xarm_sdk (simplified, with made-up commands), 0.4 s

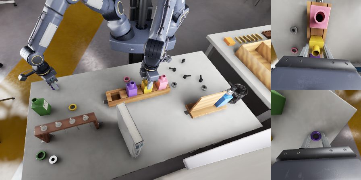R 460 -532 15, 0 0 -100, -71 -71 0, 36. L 513 -22 91, 0 0 -100, 97 23 0, 46. Base. Camera 957 -147 693, -55 8 -83, 7 100 5
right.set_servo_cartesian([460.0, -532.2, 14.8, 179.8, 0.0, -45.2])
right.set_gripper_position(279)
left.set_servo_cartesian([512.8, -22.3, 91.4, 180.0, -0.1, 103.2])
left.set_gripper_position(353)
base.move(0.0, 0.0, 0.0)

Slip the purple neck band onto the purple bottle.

right.set_servo_cartesian([460.6, -532.2, 14.6, 179.8, 0.0, -45.1])
right.set_gripper_position(200)
left.set_servo_cartesian([512.5, -21.8, 90.9, 180.0, -0.1, 103.1])
left.set_gripper_position(453)
